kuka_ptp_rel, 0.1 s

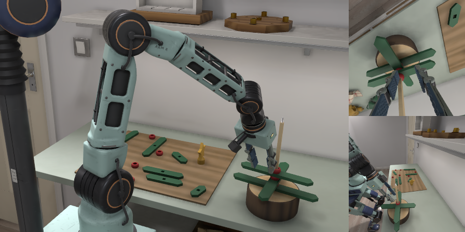R joints 18 6 -31 120 35 35 -59, 416 -304 165, 47 -12 -88, 24 97 0, 44. Torso joints 317. Base. Camera -661 -467 746, 85 36 -38, 39 -92 2

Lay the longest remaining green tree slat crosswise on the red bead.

PTP_REL {A1 -2.91, A2 -1.86, A3 1.26, A4 1.48, A5 -5.33, A6 -1.12, A7 7.36}
